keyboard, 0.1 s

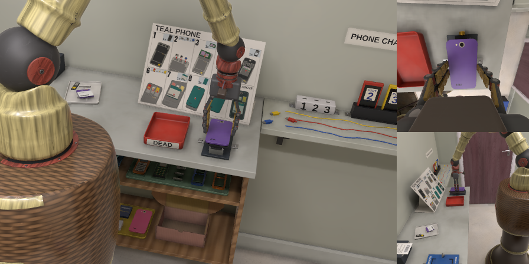R 141 767 1250, 0 100 0, 99 0 -16, 76. Base. Camera 831, 5 53 84, 100 -9 0

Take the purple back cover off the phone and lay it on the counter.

> r4 x10
